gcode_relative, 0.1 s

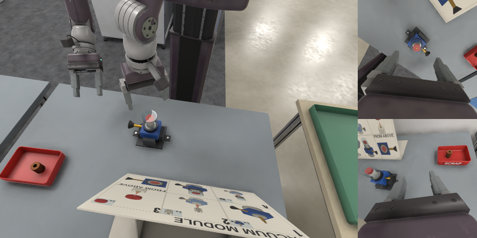R 485 -204 985, 74 35 -57, 42 -91 0, 61. L 489 11 1042, 1 0 -100, 66 -75 0, 92. Base. Camera 806 182 1449, -56 -13 -82, -30 95 6

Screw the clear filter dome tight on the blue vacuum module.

M2
